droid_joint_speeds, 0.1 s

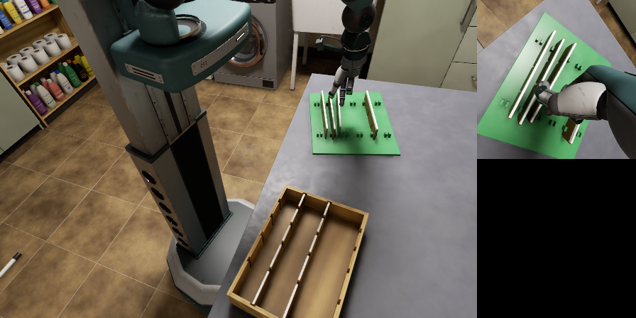R joints -47 53 111 11 -57, 363 295 120, 20 -53 -83, -15 82 -56, 0, tips 53 65 104, 21 54 125, 5 40 64. Torso joints 876. Base. Camera 557 -426 671, -45 51 -73, 82 56 -11

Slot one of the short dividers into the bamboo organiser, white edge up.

[-0.23, 0.40, -0.51, 0.11, 0.11, 1.00, -0.009, 0.006, -0.007, 0.000, 0.000, 0.000, 0.000, 0.000, 0.000, 0.001, 0.000, 0.000, 0.00]
